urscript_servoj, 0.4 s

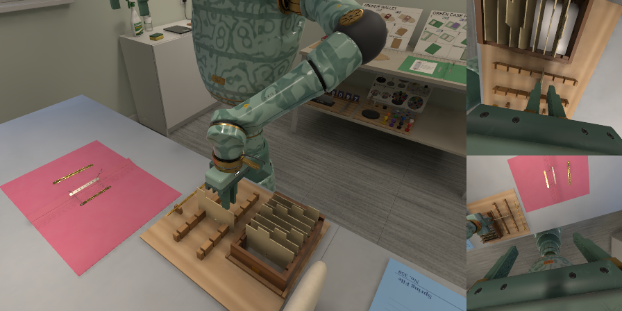R joints 128 17 -99 92 -94 111 -143, 410 -35 1269, 0 0 -100, 0 -100 0, 110. L joints 89 49 -120 91 102 -65 -25, 456 317 883, 0 0 -100, 100 5 0, 14. Torso joints 410. Base. Camera 802 623 1389, -60 -51 -62, -65 76 0
servoj([2.2304, 0.2896, -1.7194, 1.6068, -1.6342, 1.9336, -2.4907]) # right
rq_move(0) # right
servoj([1.5465, 0.8589, -2.0984, 1.5913, 1.7876, -1.1428, -0.4287]) # left
rq_move(222) # left
set_torso([0.410])
set_base([0.000, 0.000, 0.0000])

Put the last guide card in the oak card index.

servoj([2.2320, 0.2899, -1.7186, 1.6070, -1.6337, 1.9344, -2.4908]) # right
servoj([1.5473, 0.7858, -2.1090, 1.6138, 1.7708, -1.1400, -0.3294]) # left
set_base([0.000, 0.000, -0.0003])
